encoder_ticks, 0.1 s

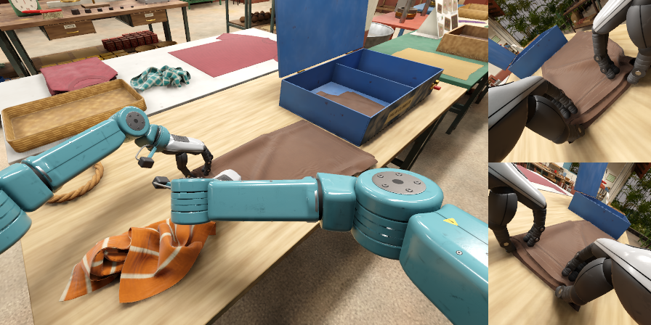R joints 84 -4 -95 80 28 -98 128, 567 54 19, 27 14 -95, 77 -62 13, 20, tips 15 29 125, 21 63 125, 4 64 125. L joints 80 26 -70 54 100 -55 -42, 657 124 18, -3 -14 -99, -52 85 -11, 23, tips 16 -27 125, 21 -64 126, 4 -66 125. Torso joints 221. Base. Head 0 42. Camera 187 0 481, 74 0 -67, 0 -100 0
3004,2006,973,2960,2370,934,3506,20,15,29,125,21,63,125,4,64,125,2960,2339,1256,2667,3188,1420,1570,23,16,-27,125,21,-64,126,4,-66,125,221,0,0,2048,2048,2527

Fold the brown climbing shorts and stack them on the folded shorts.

3003,2010,974,2955,2371,943,3502,11,15,35,124,21,58,125,4,60,125,2961,2330,1254,2656,3186,1417,1569,12,16,-33,124,21,-56,125,4,-61,125,221,0,0,2048,2048,2529
